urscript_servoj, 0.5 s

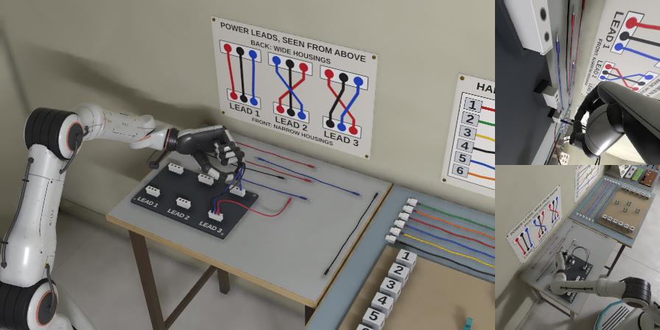R joints -33 38 93 -108 82 29, 708 109 860, 11 -92 -39, 99 11 0, 0, tips 24 56 155, 27 75 157, 9 64 89, -14 61 80, -31 60 72. Torso joints 380. Base. Camera -66 -1007 2030, 45 62 -64, 78 -62 -6
servoj([-0.5800, 0.6640, 1.6251, -1.8793, 1.4255, 0.5094])
rq_move(255)
set_thumb([0.024, 0.056, 0.155])
set_index([0.027, 0.075, 0.157])
set_middle([0.009, 0.064, 0.089])
set_ring([-0.014, 0.061, 0.080])
set_little([-0.031, 0.060, 0.072])
set_torso([0.380])
set_base([0.000, 0.000, 0.0000])

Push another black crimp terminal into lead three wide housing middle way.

servoj([-0.5784, 0.6618, 1.6536, -1.8885, 1.4172, 0.5345])
set_thumb([0.025, 0.066, 0.150])
set_index([0.028, 0.066, 0.151])
set_middle([0.009, 0.063, 0.089])
set_base([0.000, 0.000, -0.0001])
